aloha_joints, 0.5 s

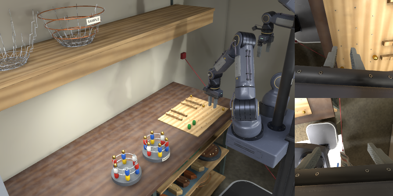R joints -17 -19 -22 103 -27 93 -6, 279 -377 377, 0 0 -100, 0 -100 0, 110. L joints -61 53 -37 108 19 39 101, 389 -8 99, 0 1 -100, 99 -12 0, 30. Torso joints 565. Base. Camera -429 1287 993, 65 -59 -48, -69 -73 -4
[-1.071, 0.926, -0.649, 1.891, 0.336, 0.673, 1.757, 0.27, -0.301, -0.336, -0.391, 1.790, -0.477, 1.620, -0.108, 1.00, 0.565, 0.000, 0.000, 0.000]

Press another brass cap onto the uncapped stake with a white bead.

[-1.178, 1.132, -0.576, 1.641, 0.407, 0.762, 1.950, 0.27, -0.301, -0.335, -0.390, 1.791, -0.476, 1.620, -0.107, 1.00, 0.565, 0.000, 0.000, 0.000]
